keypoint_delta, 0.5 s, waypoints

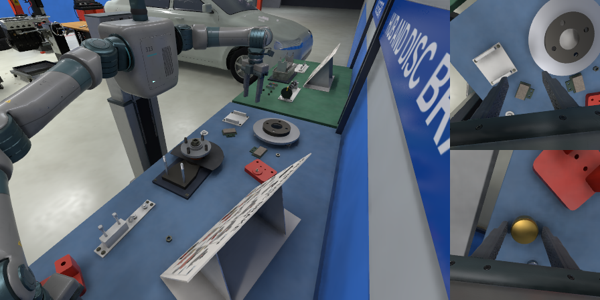R -302 587 94, 0 100 0, 23 0 97, 71. L 141 427 971, 0 100 0, 63 0 -78, 71. Base. Camera 607, 1 62 79, 100 -2 0

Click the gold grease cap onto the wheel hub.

R499501500510499526496499473 L500500501498501503503501496 B500500500
